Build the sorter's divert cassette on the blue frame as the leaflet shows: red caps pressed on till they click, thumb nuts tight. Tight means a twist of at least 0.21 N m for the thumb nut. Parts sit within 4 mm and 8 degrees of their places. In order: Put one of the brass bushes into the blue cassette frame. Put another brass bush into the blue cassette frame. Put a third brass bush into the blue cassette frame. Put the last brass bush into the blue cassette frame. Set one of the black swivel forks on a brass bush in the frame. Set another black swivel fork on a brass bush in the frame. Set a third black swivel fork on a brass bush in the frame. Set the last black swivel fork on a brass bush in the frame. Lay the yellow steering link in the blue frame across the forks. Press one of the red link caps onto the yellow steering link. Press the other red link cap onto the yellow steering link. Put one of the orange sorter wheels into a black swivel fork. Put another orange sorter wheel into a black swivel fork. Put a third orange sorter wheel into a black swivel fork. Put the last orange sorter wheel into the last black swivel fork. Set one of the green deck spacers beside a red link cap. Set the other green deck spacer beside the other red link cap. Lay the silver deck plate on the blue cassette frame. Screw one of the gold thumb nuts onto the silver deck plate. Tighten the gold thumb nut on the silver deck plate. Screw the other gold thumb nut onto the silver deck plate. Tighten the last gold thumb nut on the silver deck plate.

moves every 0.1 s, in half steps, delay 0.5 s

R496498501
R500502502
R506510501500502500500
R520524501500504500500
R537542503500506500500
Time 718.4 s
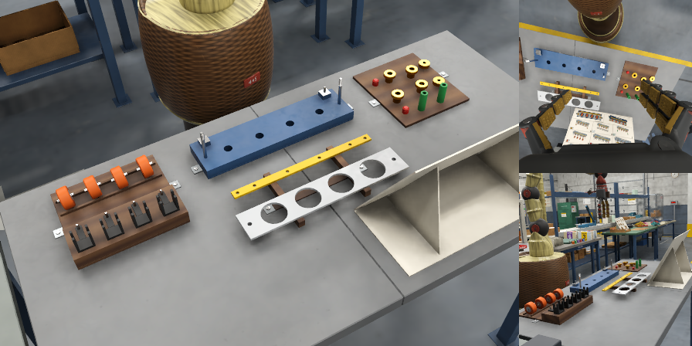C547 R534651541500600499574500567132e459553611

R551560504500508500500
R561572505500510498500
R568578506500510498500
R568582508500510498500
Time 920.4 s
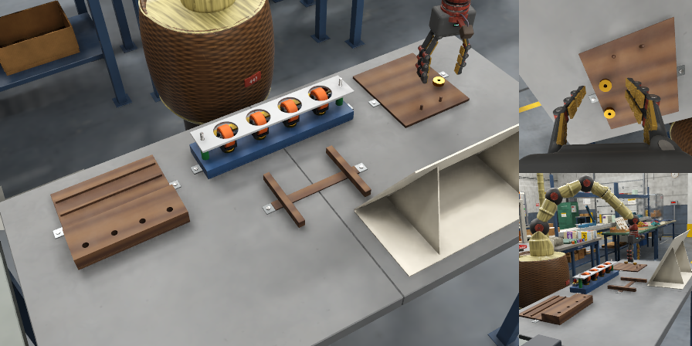C547 R605729553500600499402500480084e528594585

R498510500500500500460
R496502501500500500465
hold
hold
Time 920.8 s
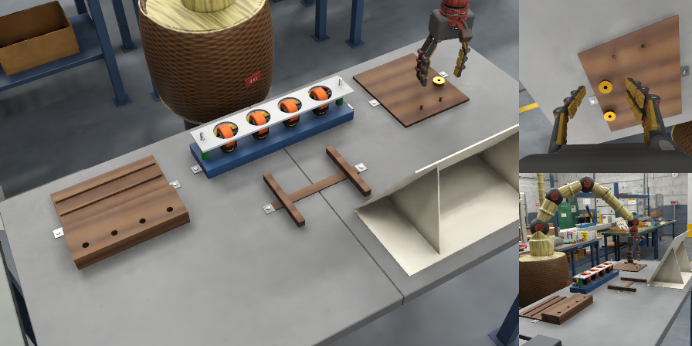C547 R605733553500600499402500480082e529596585

hold
hold
hold
hold
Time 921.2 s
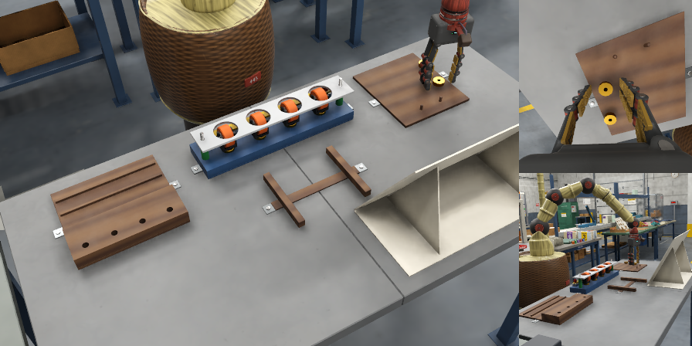C547 R605735553500600499402500480051e530597585

R498496500500500498483
hold
hold
hold
hold
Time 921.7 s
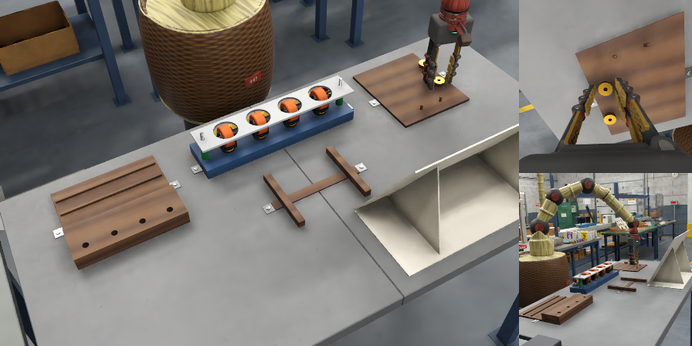C547 R605735553500600499402500480042e530597585

hold
R496490501
R494480499
R485466496
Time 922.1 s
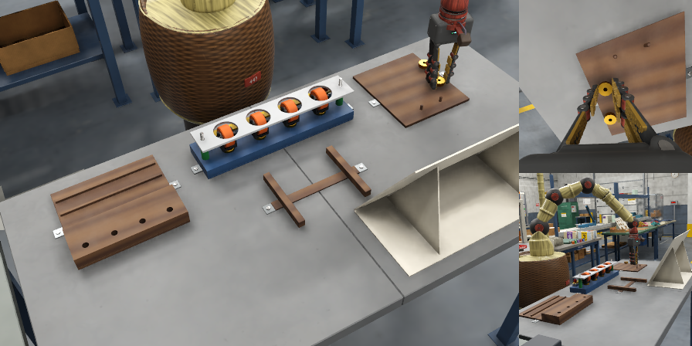C547 R605735553501600499402501480028e530597585

R468454491500502500500
R447448486500504500500
R424452479500504502500
R407456472500506502500
R398458469502506502500
R396456467500508502500
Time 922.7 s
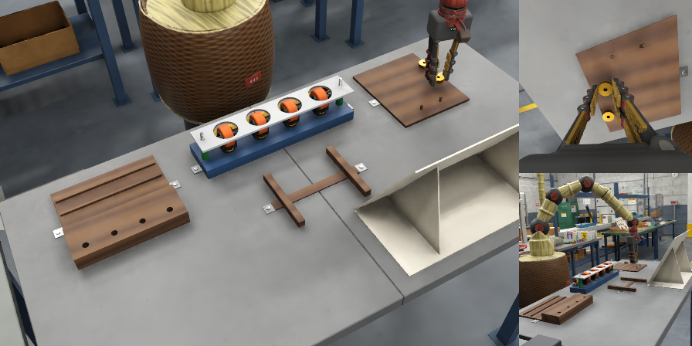C547 R603729552501600499402501481028e526592585

R394456469500508502500
R394454469500506502500
R394454469500506502500
R396456467500506502500
